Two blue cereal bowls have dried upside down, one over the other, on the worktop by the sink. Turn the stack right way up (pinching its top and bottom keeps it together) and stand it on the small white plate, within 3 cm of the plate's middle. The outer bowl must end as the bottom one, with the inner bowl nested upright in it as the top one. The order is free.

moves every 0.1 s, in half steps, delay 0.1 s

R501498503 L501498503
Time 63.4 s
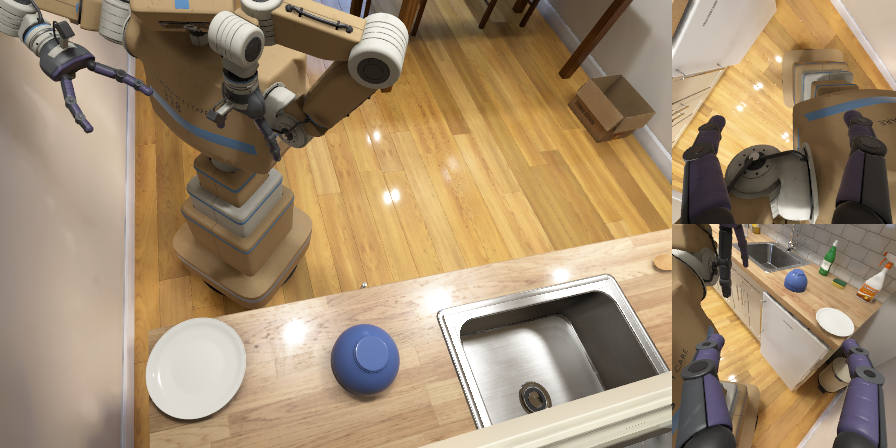C561 R410651393576543451452486413126t500426646i500574647e319635467 L473663390500600500415500552126t500575646i500426647e532606395

R501494503 L501494503
R501484503e497500489 L501484503e505484521
R503470504e496492482 L501472503e507468524
R503458504e498480483 L503460504e504458514
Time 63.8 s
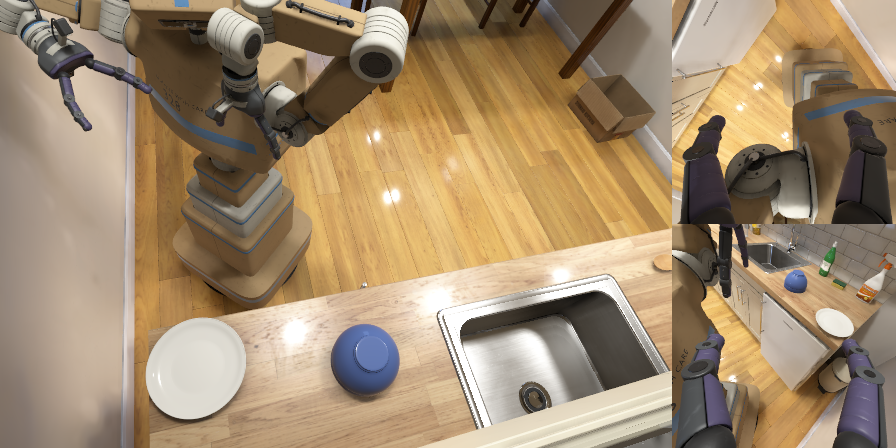C561 R410648393576543451452486413126t500426646i500574647e318634466 L473660390500600500415500552126t500575646i500426647e533602398

R502448501e500472484 L504448502e497452510
R502444501e500468487 L502442501e490450501
R501450503e501468489 L499450502e492454498
R501452503e500466491 L499452502e494454494
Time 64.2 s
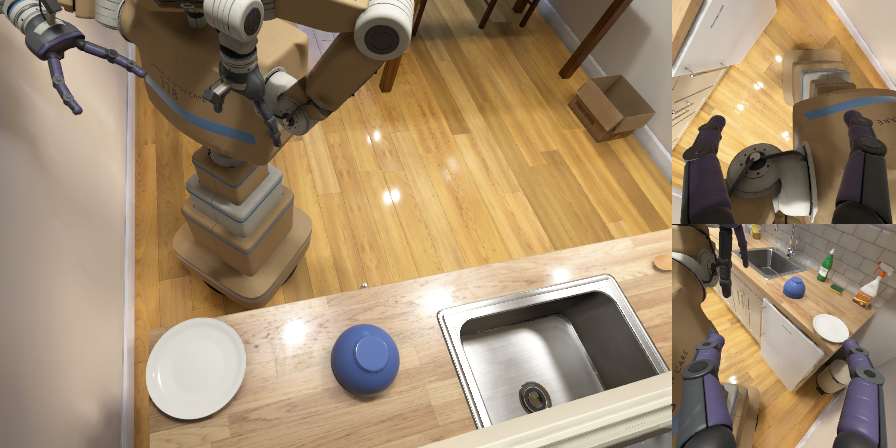C561 R410637393576543451452486413126t500426646i500574647e318627463 L473649390500600500415500552126t500575646i500426647e532592399

R501454503e501464494 L502454501e497454496
R502454501e501464494 L502454501e496456495
R502454501e502466492 L501456503e497456496
R501456503e502466492 L501456503e496456495
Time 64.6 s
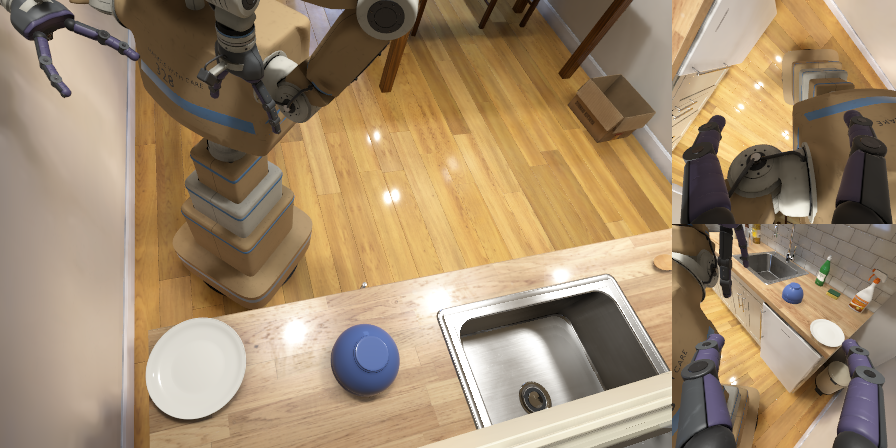C561 R410628393576544451452486413126t500426646i500574647e319620462 L473640390500600500415500552126t500575646i500426647e532583399

R501454503e501466494 L501454503e496456498
R501456503e500466491 L501454503e498456499
R502454501e500466491 L501454503e496456498
R502460501e500470491 L502460501e500458500
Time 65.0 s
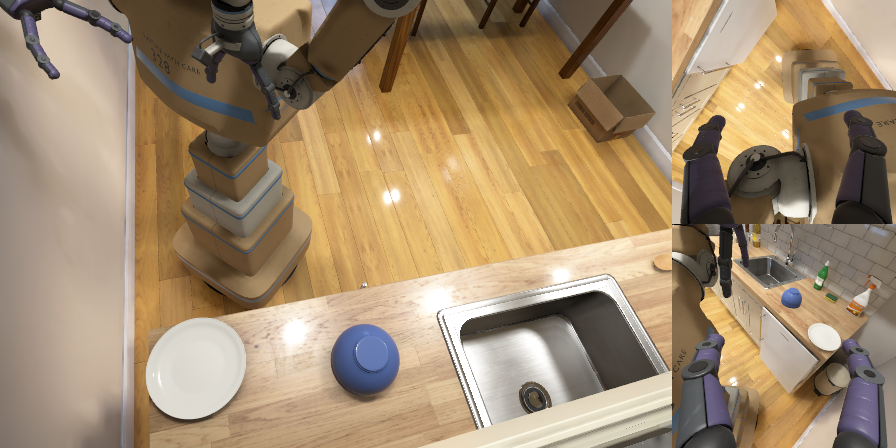C561 R410619393576544451452486413126t500426646i500574647e319612460 L473630390500600500415500552126t500575646i500426647e531573398

R501468503e499476490 L502470501e505464491
R501484503e499490490 L501484503e504478488
Re499502493 L501494503
hold
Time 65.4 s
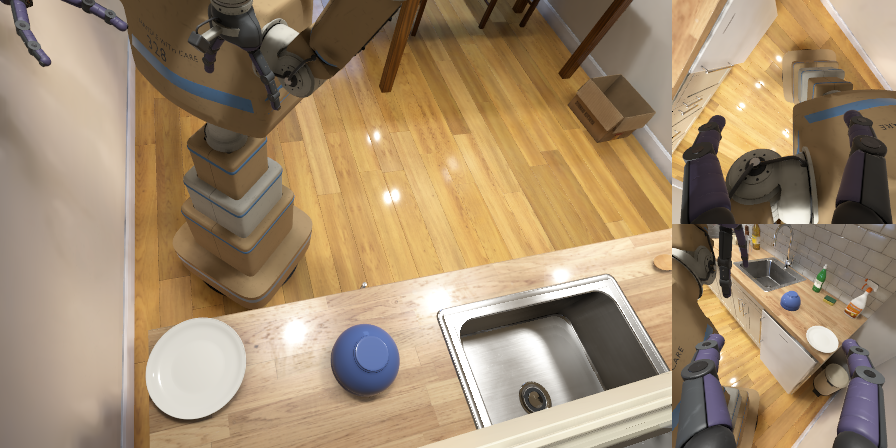C561 R410615393576543451452486413126t500426646i500574647e318609458 L473627390500600500415500552126t500575646i500426647e532568397

hold
hold
hold
L500498500
L496498495500498504500
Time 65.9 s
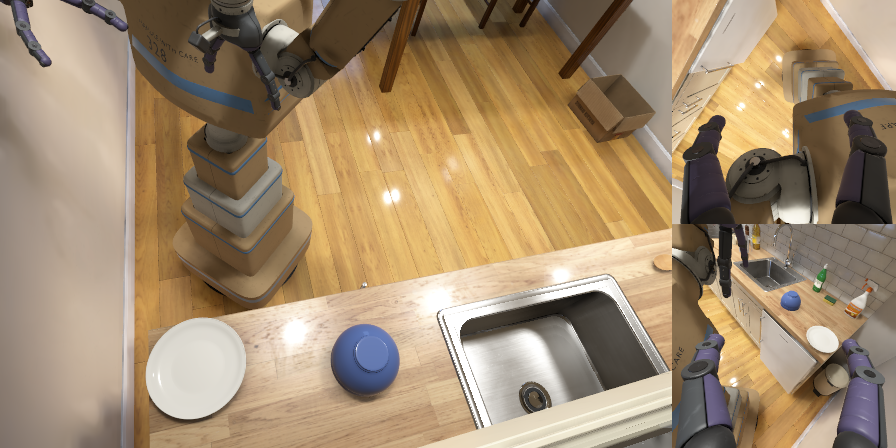C561 R410615393576543451452486413126t500426646i500574647e318609458 L473626390500600500415500552126t500575646i500426647e532568397

L490500485502492513500e510512469
L483502473506486519500e516524449
L476506460506480526500e521536436
L470506450510470533500e529550429
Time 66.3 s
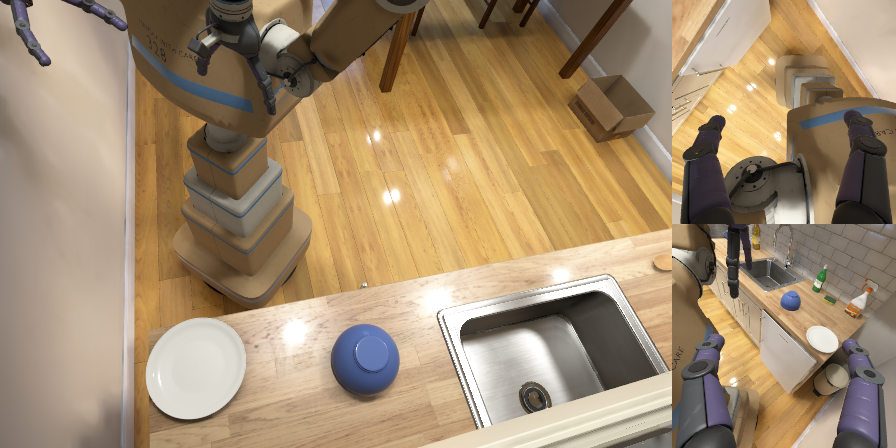C561 R410615393576543451452486413126t500426646i500574647e318609458 L470627385490599503412490546126t500575646i500426647e535573388

L467508439513460539500e535566423
L469510427517450543500e542582423
L472514412525438547500e547600425
L483520397531426548500e551616439
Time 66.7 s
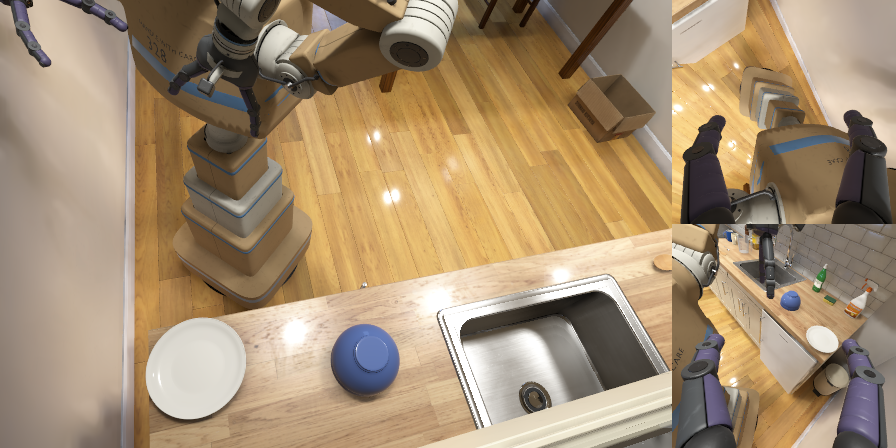C561 R410615393576543451452486413126t500426646i500574647e318609458 L462630371460592506409460513126t500575646i500426647e544590371

L499528384536416547500e554626459
L522540375538408543500e558630481
L546554373540402540500e559630504
L574568376542396536500e557624529
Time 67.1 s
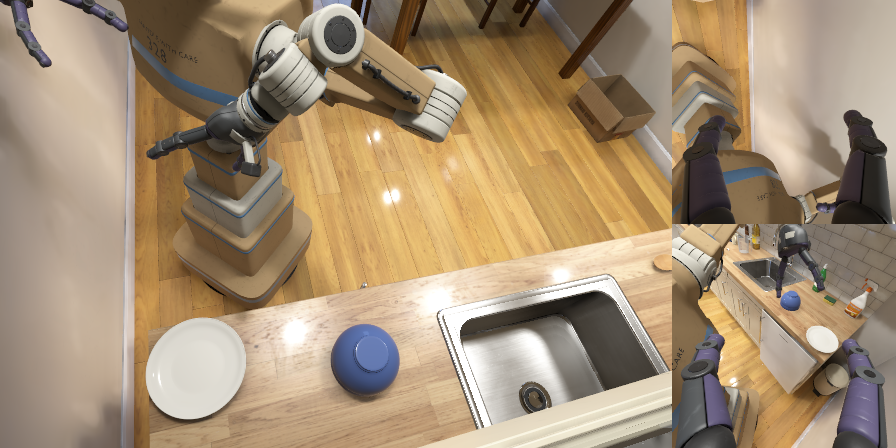C561 R410615393576544451452486413126t500426646i500574647e318609458 L462637345432573495439440449126t500575646i500426647e556617367

L599580388541394529500e553612549
L620586408538400523500e547594564
L631586430533406518500e541574572
L636584450530412512500e534552575
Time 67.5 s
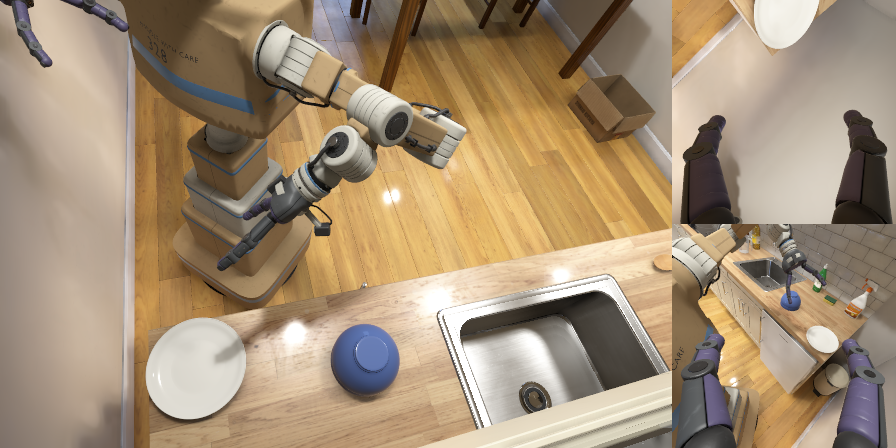C561 R411615393576544451452486413126t500426646i500574647e318609459 L485655321433565464506457410126t500575646i500426647e566638380

L629572472524422506500e527534569
L611558487517436502500e520524561
L588540497511452501500e512518545
L558524502507468499500e507510529
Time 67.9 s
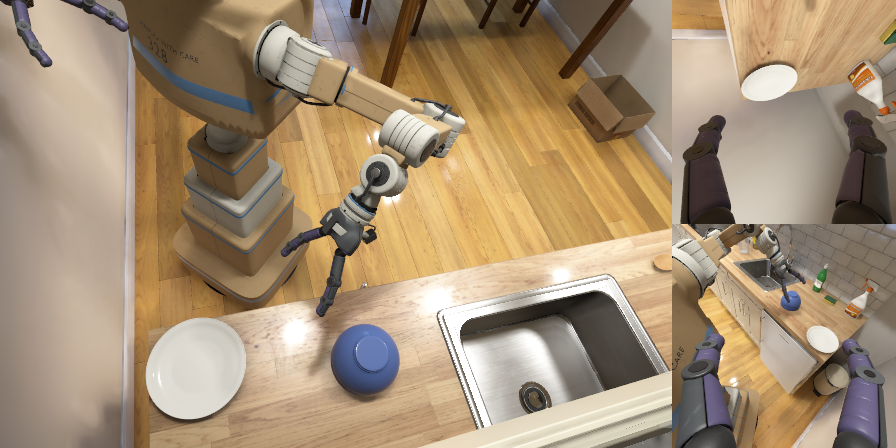C561 R410615393576544451452486413126t500426646i500574647e318609459 L511670314453569445554473420126t500575646i500426647e571644393

L528510504503484499500e502504513
hold
hold
L500498504
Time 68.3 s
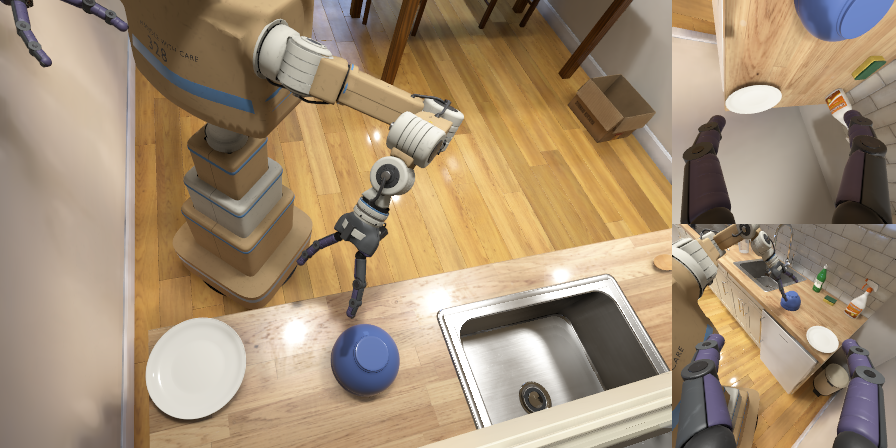C561 R410615393576544451452486413126t500426646i500574647e318609458 L517672314459570442562475426126t500575646i500426647e571645395

hold
L509500500501498503500
L523506494501492507500
L545514488499486511500
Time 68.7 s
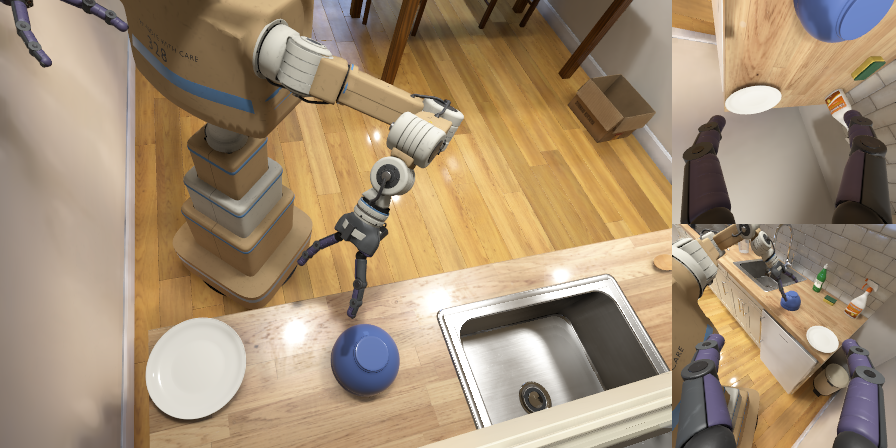C561 R410615393576544451452486413126t500426646i500574647e318609458 L519673313459570442563476426126t500575646i500426647e571646397

L564522482498482517500e498536529
L577530475498478521500e495546531
L585534473497474523500
L582532474498476521500
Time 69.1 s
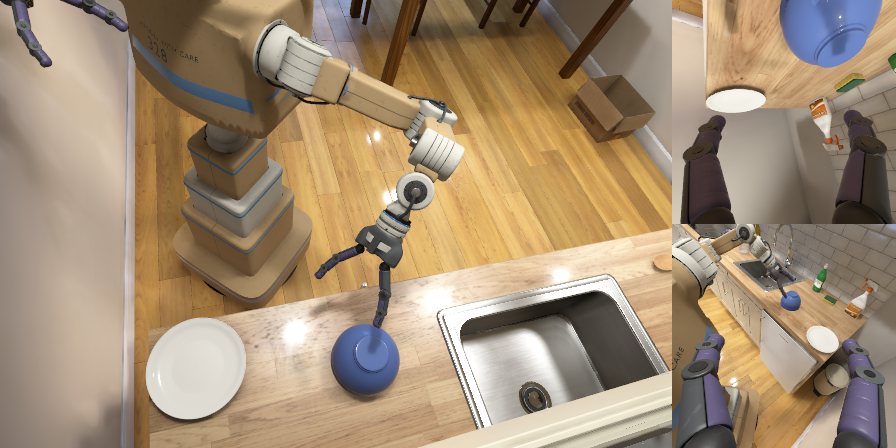C561 R411615393576544451452486413126t500426646i500574647e318609458 L533679308458564435576485436126t500575646i500426647e570654403

L576528477498478521500
L562522481498482517500
L548516487498486512500
L529508493498490508500
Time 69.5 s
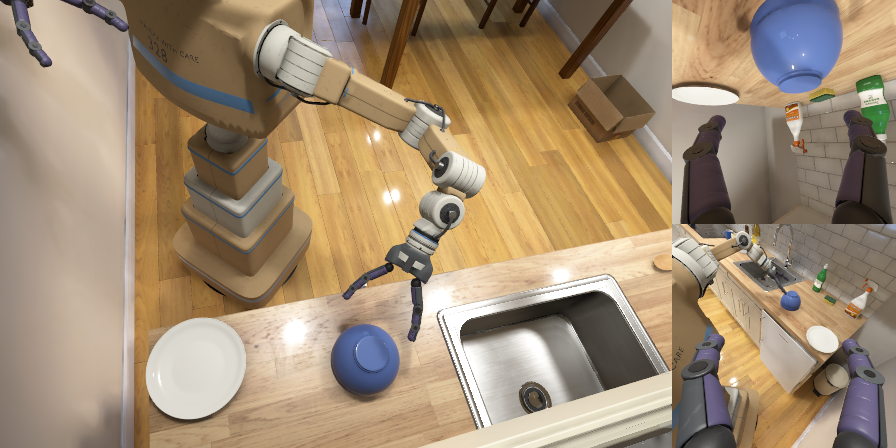C561 R410615393576544451452486413126t500426646i500574647e318609459 L548685303459557429585496448126t500575646i500426647e570657405

hold
hold
hold
hold
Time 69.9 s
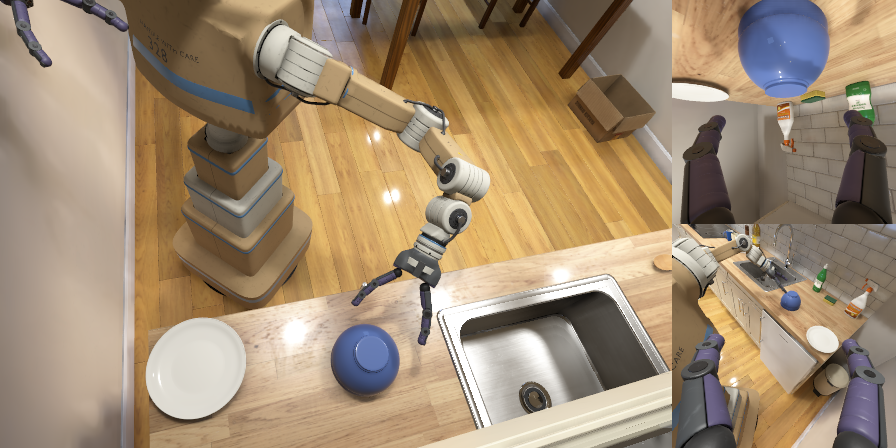C561 R410615393576544451452486413126t500426646i500574647e318609459 L550686302460556427587498451126t500575646i500426647e569658405

hold
L498494504
L497492505
hold
hold
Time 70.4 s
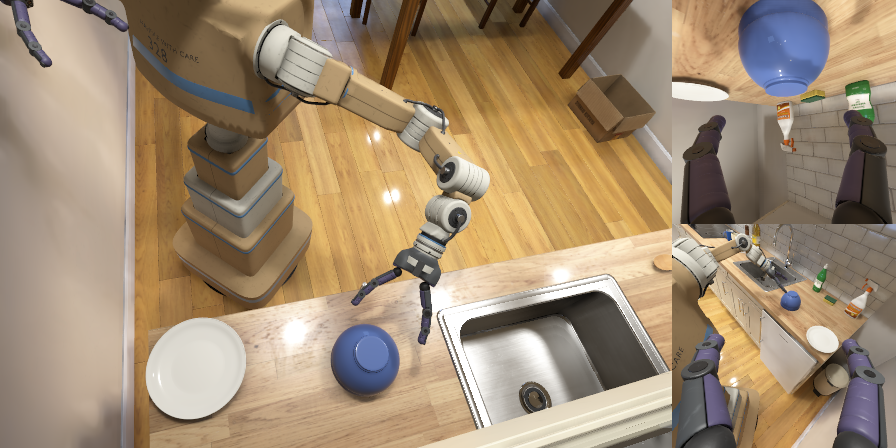C561 R410615393576544451452486413126t500426646i500574647e318609458 L550686302460556427587498451126t500575646i500426647e569658405

hold
L496502495t500498501i500503501
L493508487t500494502i500509503
L488514480t500498501i500503501
L486520475t500496501i500506502
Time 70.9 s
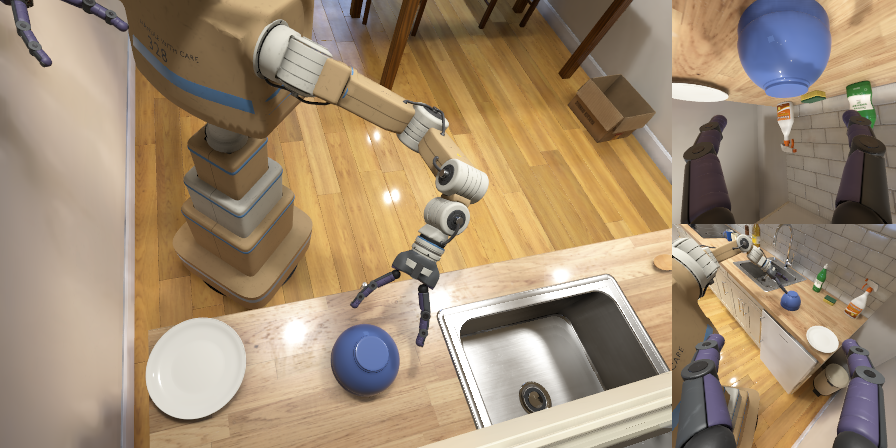C561 R410615393576544451452486413126t500426646i500574647e318609458 L549688300460556427587498450124t500571647i500431648e569658403

L485524474501500498500t500501499i500497499
L485524474t500498501i500503501
L484526475t500500499i500500498
L487526477500500500500t500498499
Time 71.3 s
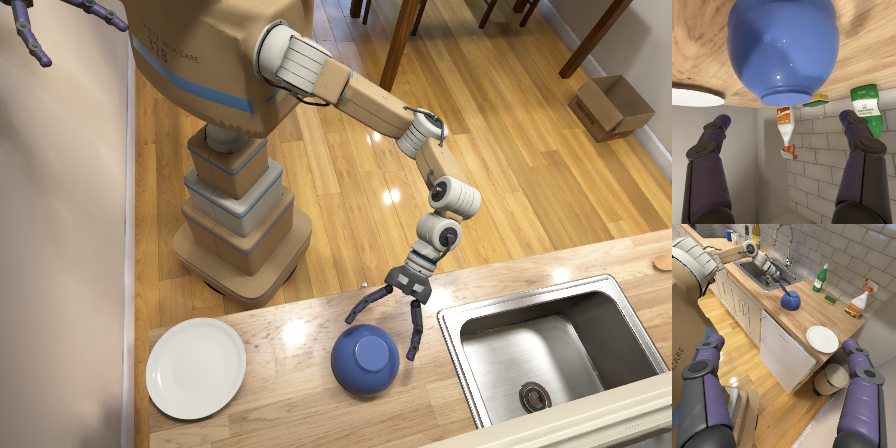C561 R410615393576544451452486413126t500426646i500574647e318609459 L546694294460557428587498450121t500570648i500432649e568658398

L488526480i500500498
L489526483t500497499i500502499
L491522486t500496499i500504499
L493518492t500496500i500504500
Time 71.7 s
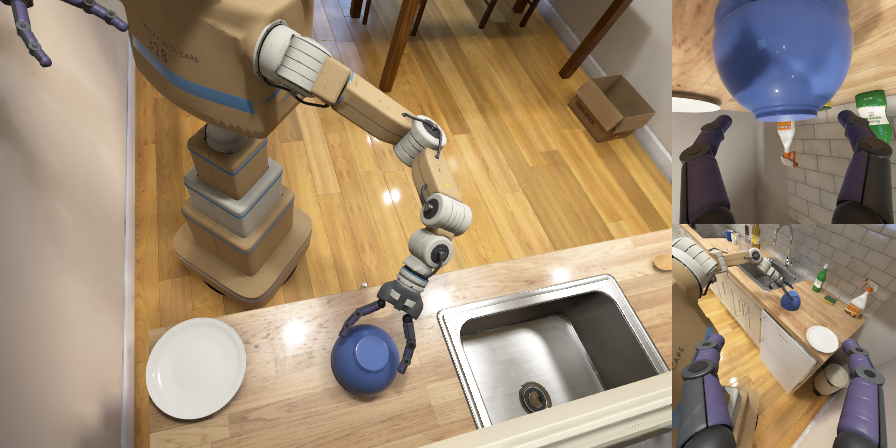C561 R410615393576544451452486413126t500426646i500574647e318609459 L543700289460557428587498450116t500567646i500434647e566659394

L495514497t500496500i500504500
L496508498t500497500
L497502501t500499500i500501500
Lt500498501i500506501
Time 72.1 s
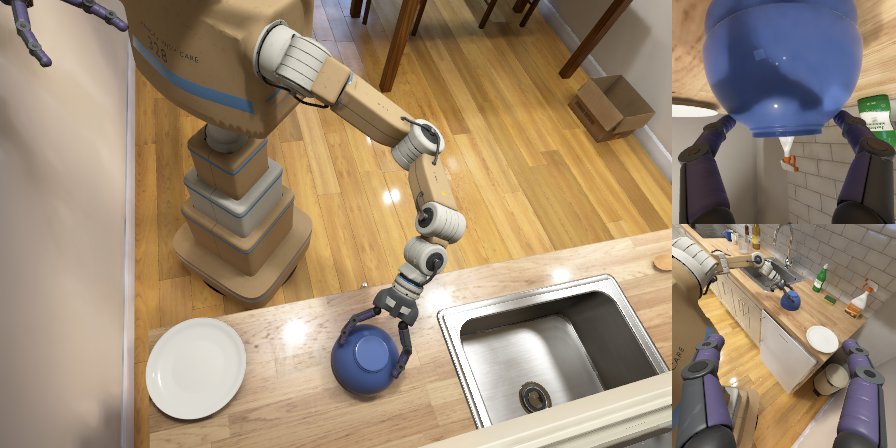C561 R410615393576544451452486413126t500426646i500574647e318609459 L543703287460557428587498450107t500562646i500439647e566660393

L500496504t500499500i500501500
Lt500498501i500505501
Lt500494501i500509501
Lt500492501i500514501
Lt500492501
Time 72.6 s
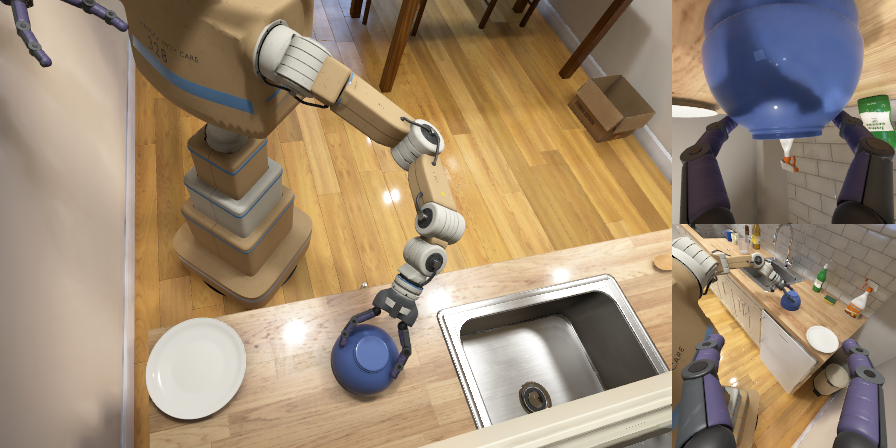C561 R410615393576544451452486413126t500426646i500574647e318609459 L543703287460557428587498450101t500560647i500443647e566660393

Lt500491500i500514500
Lt500490500
L501500503t500490500i500513500
L500500504t500490500i500514500
L497500519i500515500
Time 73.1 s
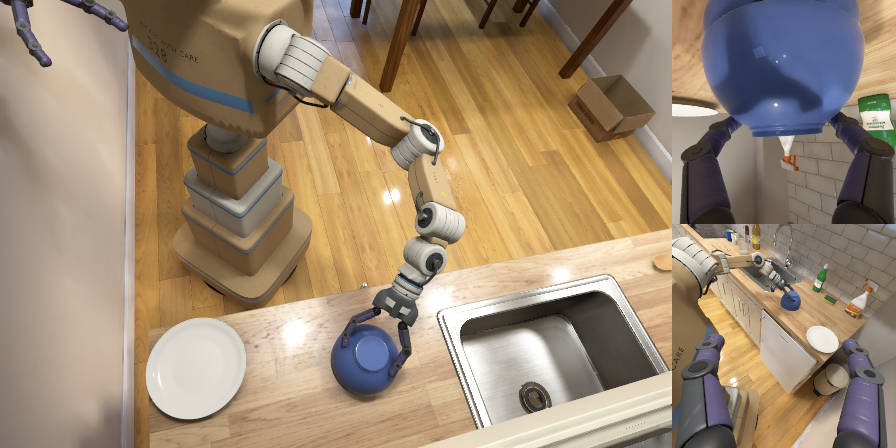C561 R410615393576544451452486413126t500426646i500574647e318609458 L543703287460556428587498450094t500556646i500446647e566660393

L493502535t500490500i500515500
L488504552
L483504566i500510500
L479504577i500507500
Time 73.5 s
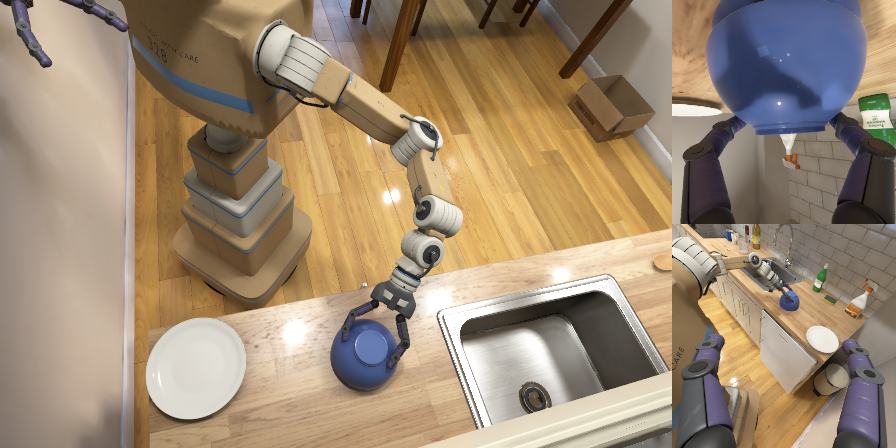C561 R411615393576544451452486413126t500426646i500574647e318609458 L541702293460556427587497450088t500558646i500453647e566664401

L479506582i500505500
L481506578
L480506575
L482506567
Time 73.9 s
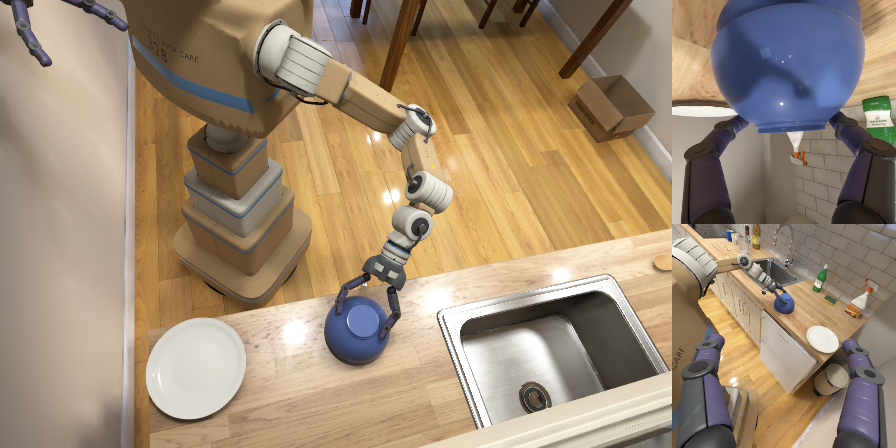C561 R410615393576544451452486413126t500426646i500574647e318609458 L537702309461556427587497451087t500557646i500453647e565667416

L483506561e485518549
L485506553e481526540
L487506545e482520533
L491506534
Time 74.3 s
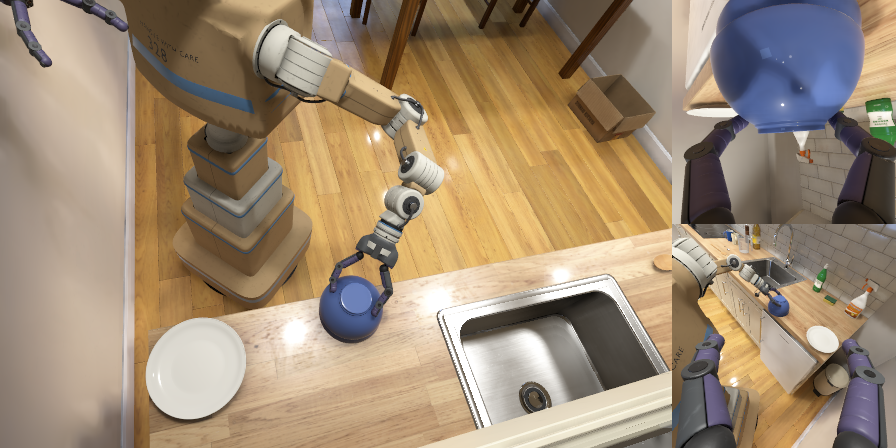C561 R410615393576544451452486413126t500426646i500574647e319609458 L534702319461556427587497451087t500557646i500453647e562671425

L493506526
hold
hold
hold
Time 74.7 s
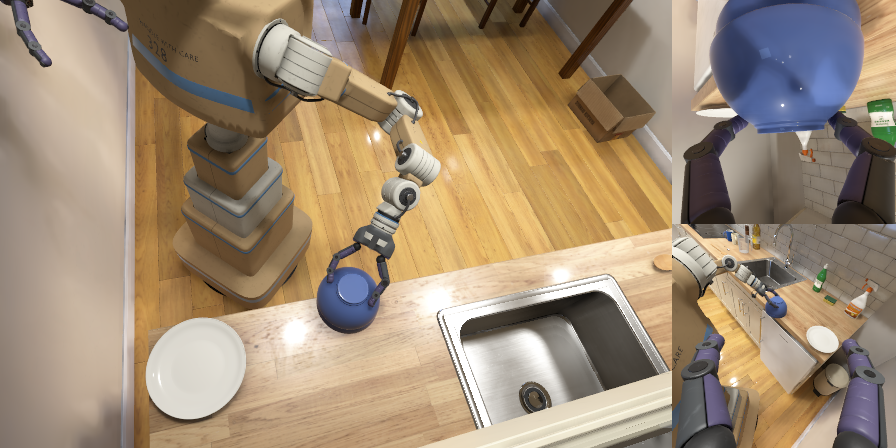C561 R410615393576544451452486413126t500426646i500574647e318609458 L533702323460556427587497450087t500556646i500452647e562671427

Lt500492501i500505500
Lt500497500i500502500
Lt500501500i500499500
Lt500503500i500497500
L499506506
hold
L500502504t500503500i500493500
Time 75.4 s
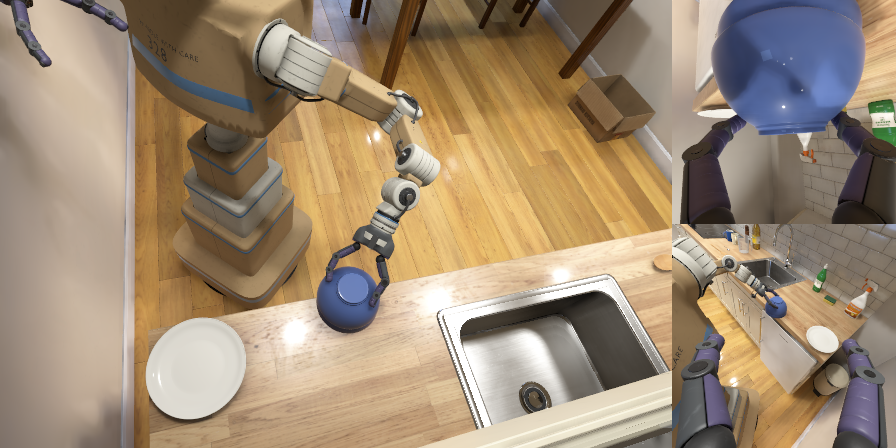C561 R410615393576544451452486413126t500426646i500574647e318609458 L533703323460556428587497450095t500561645i500449647e561672427

L502492513498500504500t500504500i500489500
L504484522493500505500i500488500
L505484532483502502500t500500501i500495500
L509490539473504499500t500496501i500501500
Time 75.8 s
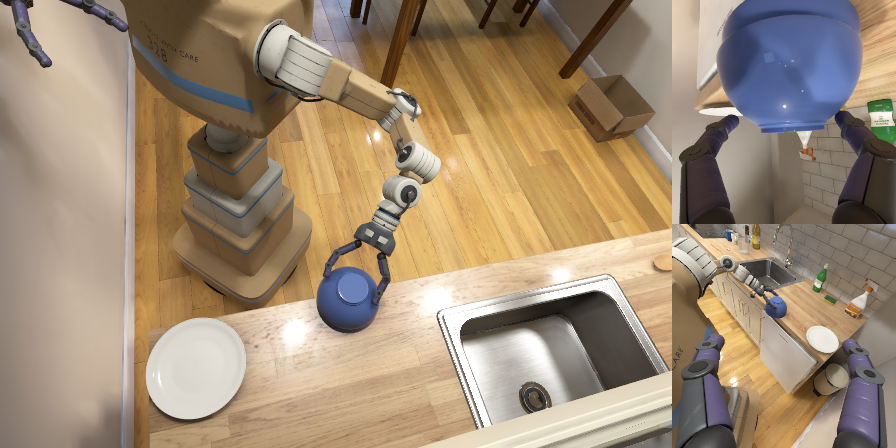C561 R411615393576544451452486413126t500426646i500574647e318609458 L534701326459553426587497450110t500565645i500438647e559673433

L509498541470506493500t500495501
L509504541468508487500t500494500i500504500
L509510543467508485500t500495501i500506501
L509514541466504484500t500486501i500521501
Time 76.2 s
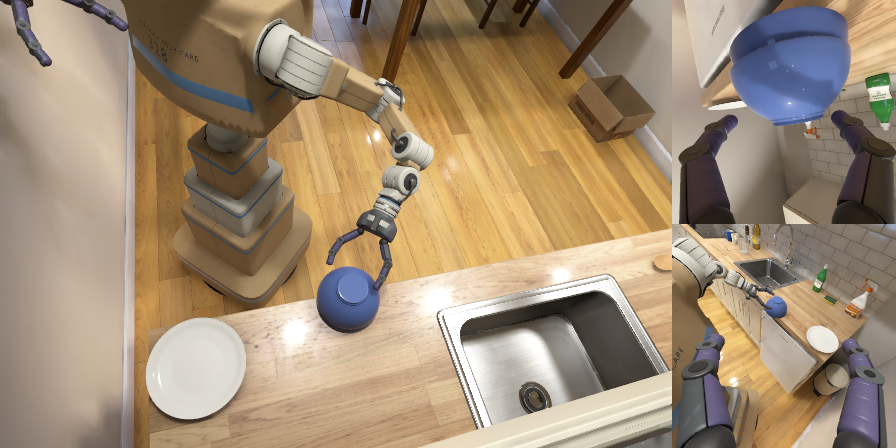C561 R410615393576544451452486413126t500426646i500574647e318609458 L536701334458538418583480448101t500559646i500441647e549677446

L510518540467502482500t500499500i500503500
L510520540468500483500t500501499i500501499
L510522537469498481500t500503499
L510524533467496480500t500498499i500500499
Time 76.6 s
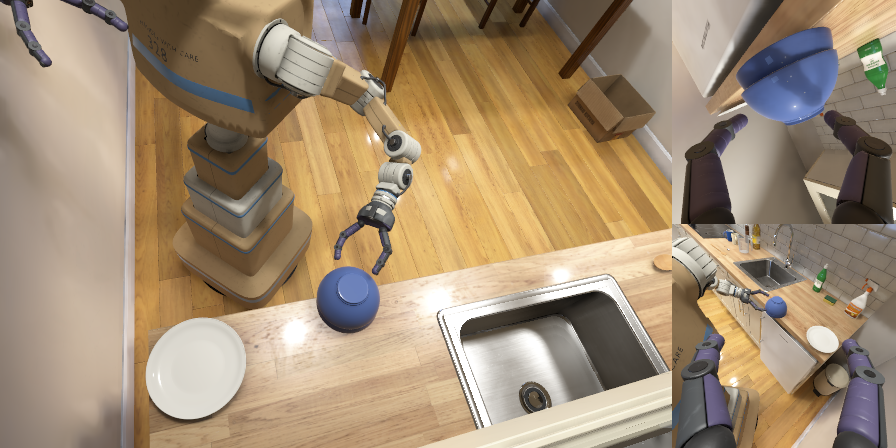C561 R410615393576544451452486413126t500426646i500574647e318609458 L538705342461523411579458455090t500555646i500449647e538680454

L507524529467496480500i500503500
L508524527470494479500t500489500i500516500
L508524523470492479500t500496500i500502500
L506524519470492479500t500490500i500513499
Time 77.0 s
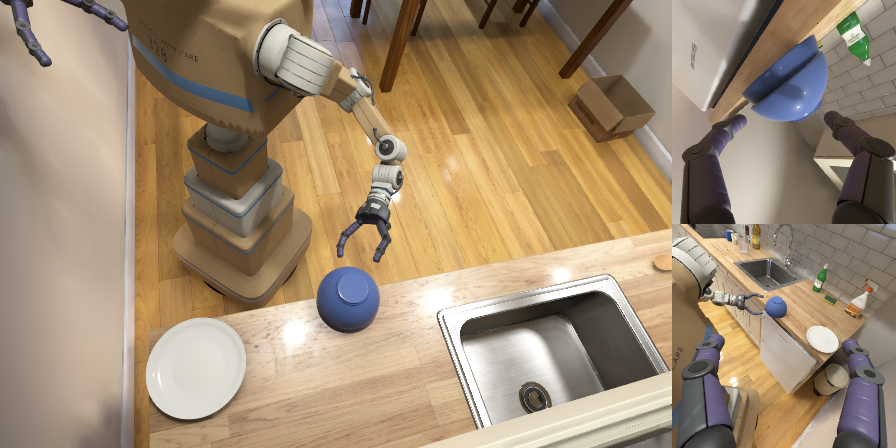C561 R410615393576544451452486413126t500426646i500574647e318609458 L540711348467507406572437471075t500548646i500456647e531683456

L503524515473490479500t500501500i500496500
L502524513473488479500t500499500i500498500
L500522509473486479500
L499522506473484479500t500498500i500501500
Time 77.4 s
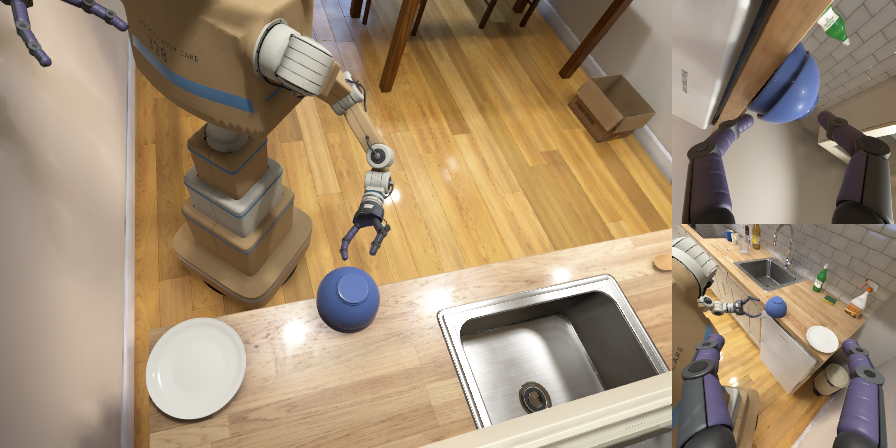C561 R410615393576544451452486413126t500426646i500574647e318609458 L541716351475491404562422491073t500546646i500456647e527687455

L498520504476484478500t500496500i500509499
L497518501476484478500i500503500
L494516499476482478500t500490499i500514498
L492514498477480479500t500499500i500500501
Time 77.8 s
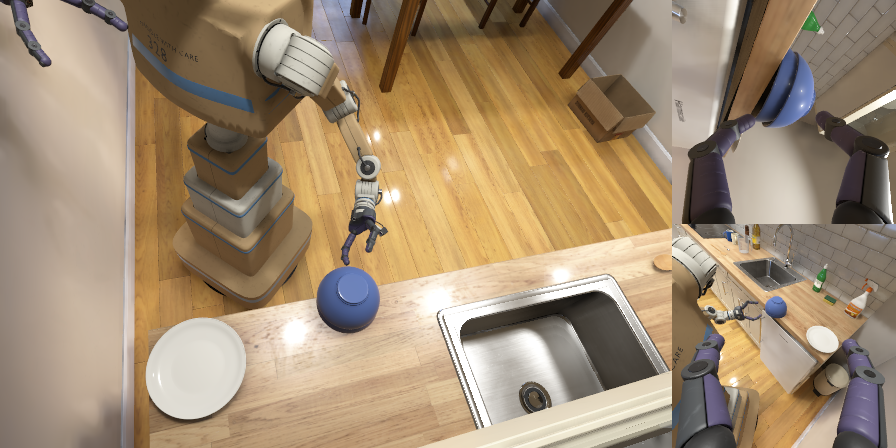C561 R410615393576544451452486413126t500426646i500574647e318609458 L541720351483476404548413513065t500542646i500461646e524691450

L491512495477478479500t500500501i500498500
L489510494478478477500t500501501i500496501
L487508491480478478500t500499500
L487506491479478480500t500500499
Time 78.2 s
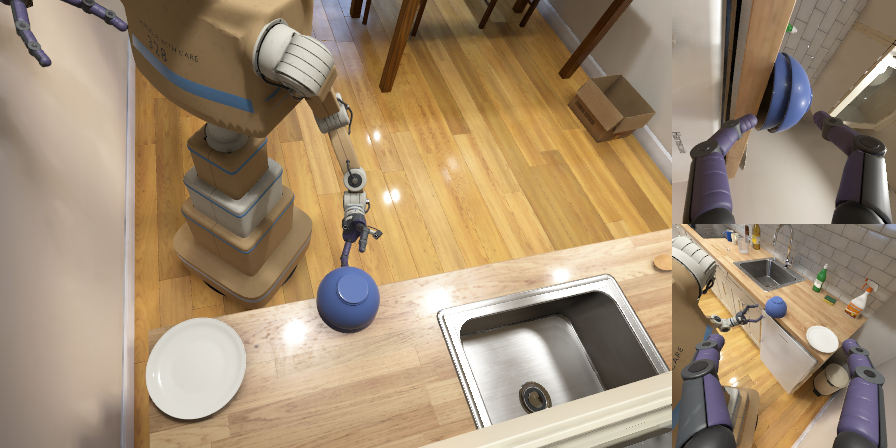C561 R410615393576544451452486413126t500426646i500574647e318609458 L539722350493463407530411534062t500540647i500461647e519696444

L485504490481478481500t500495499i500508499
L483502489482476479500t500497500i500502500
L481500490484478480500t500492499i500511498
L482498491486480483500t500489498i500515497
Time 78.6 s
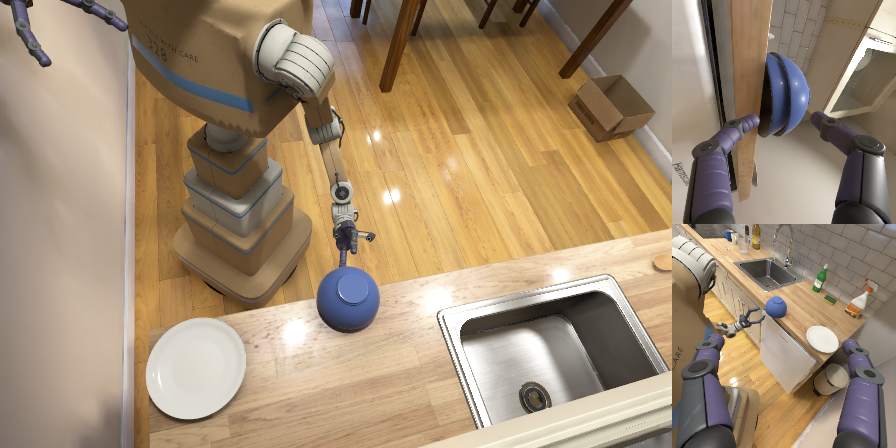C561 R410615393576544451452486413126t500426646i500574647e318609458 L535723347502450413508414550054t500536646i500465646e514701436

L488498493491484488500t500493499i500510498
L491498495493488492500t500501501i500498501
L495498497496494495500t500508501i500489502
Lt500507501i500489502
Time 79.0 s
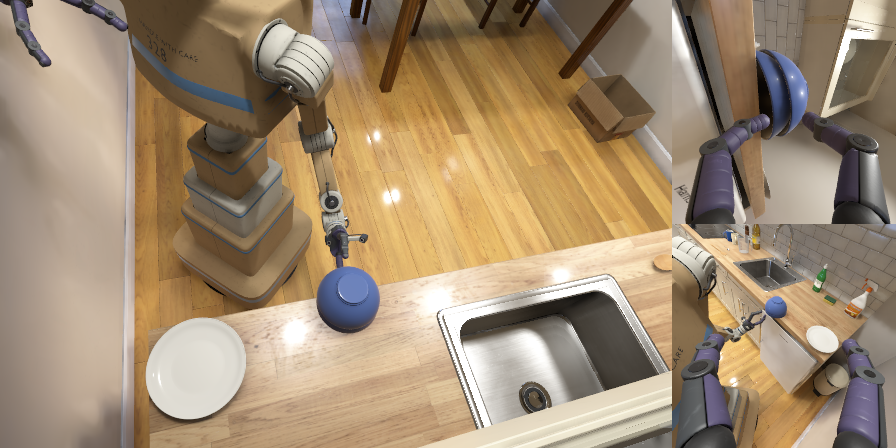C561 R410615393576543451452486413126t500426646i500574647e318609458 L533723346506444417496417555040t500530645i500474645e511702432

hold
hold
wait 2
L502498501
L504498502
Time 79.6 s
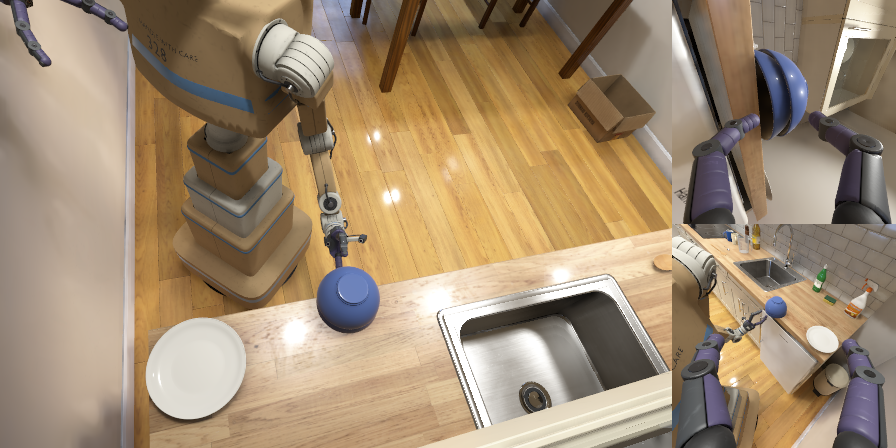C561 R410615393576543451452486413126t500426646i500574647e318609458 L533723345506444417495417556054t500535646i500465647e512702431

hold
hold
hold
L501494494
L502486488
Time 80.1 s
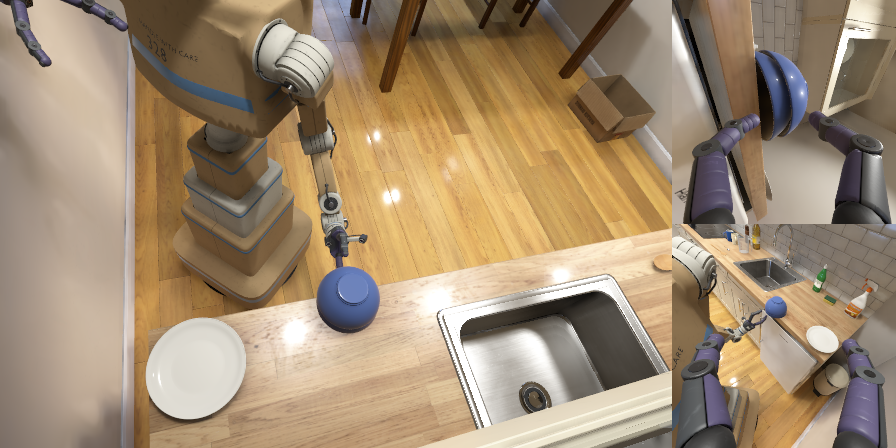C561 R410615393576543451452486413126t500426646i500574647e318609458 L533723345506444417495417556054t500535646i500465647e512702431

L503476481497500501500
L504470480i500501500
L504464480t500495500i500508499
L504462480t500496500i500504500
